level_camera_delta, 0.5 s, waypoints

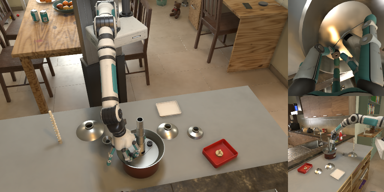R -66 986 696, 27 96 -7, 55 -21 -81, 22, tips 0 -19 146, 101 -33 139, 13 14 146, -9 17 146, -100 -32 139. Base. Camera 1096, 0 67 74, 100 0 0

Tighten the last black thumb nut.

R500500500500487499505t500496500i501499500m501504500r497502500l496499497 B500500500
